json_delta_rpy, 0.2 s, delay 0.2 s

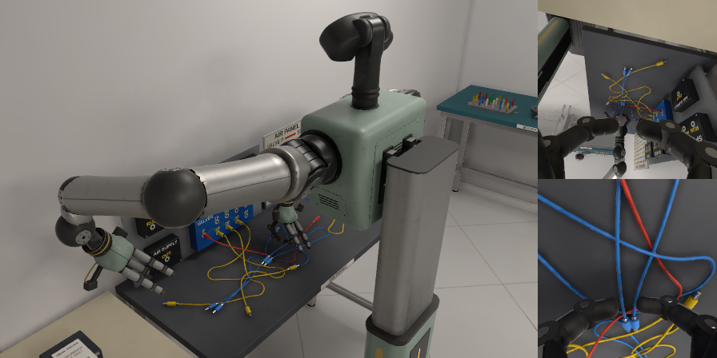R 424 -122 39, -7 21 -98, -100 -2 7, 16, tips 0 -18 129, 23 103 129, 0 16 130, -23 102 129. L 348 498 332, 8 -55 -83, 99 15 -1, 16, tips 0 18 129, 23 -101 130, 0 -16 131, -23 -103 129. Base. Camera -527 971 1077, 60 -65 -47, -74 -67 -2

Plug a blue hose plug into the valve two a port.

{"right": {"position": {"x": 1.8, "y": -0.3, "z": -14.9}, "rotation": {"roll": 0.3, "pitch": 0.4, "yaw": 0.0}}, "left": {"grip": 0.12}}
